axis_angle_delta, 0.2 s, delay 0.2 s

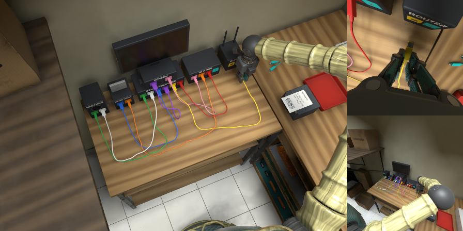R 760 -403 73, -1 0 -100, 1 -100 0, 14. Camera 206 136 1320, 36 -13 -92, -36 -93 -1

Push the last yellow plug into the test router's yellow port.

position: 2.7 0.7 -1.1; rotation: 0.92 -0.38 0.07 0.3; gripper: 0.0
